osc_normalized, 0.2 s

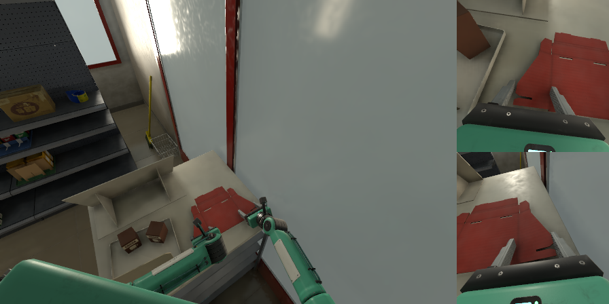R 620 24 17, 61 56 -56, 67 -74 0, 77. L 453 207 20, 46 46 -76, 67 -74 -3, 76. Base. Head 12 44. Camera 132 17 865, 70 15 -70, 21 -98 0

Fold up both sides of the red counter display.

[-0.002, -0.008, 0.019, 0.000, 0.000, 0.000, -0.38, 0.029, -0.020, -0.018, -0.030, -0.022, -0.002, -0.39, 0.000, 0.000, 0.000, 0.000, 0.000]
